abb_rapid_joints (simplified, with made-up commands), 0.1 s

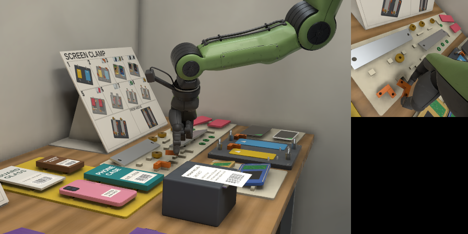R joints 1 21 75 -81 104, 380 -379 54, 8 26 -96, -25 -93 -27, 16, tips 15 25 124, 15 66 125, 7 45 63, -10 43 56. Torso joints 931. Base. Camera 623 624 345, -23 -95 -20, -97 22 4
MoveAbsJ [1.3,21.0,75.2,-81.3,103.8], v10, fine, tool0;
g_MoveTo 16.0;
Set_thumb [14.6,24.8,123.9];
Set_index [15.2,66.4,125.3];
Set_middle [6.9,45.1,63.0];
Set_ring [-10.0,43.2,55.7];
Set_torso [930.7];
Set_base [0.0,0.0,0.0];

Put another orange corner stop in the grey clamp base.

MoveAbsJ [3.9,19.8,72.7,-86.3,111.3], v200, fine, tool0;
g_MoveTo 0.7;
Set_thumb [15.6,38.2,120.6];
Set_index [17.1,53.0,122.0];
Set_middle [6.9,44.7,63.3];
Set_ring [-10.0,43.3,55.7];
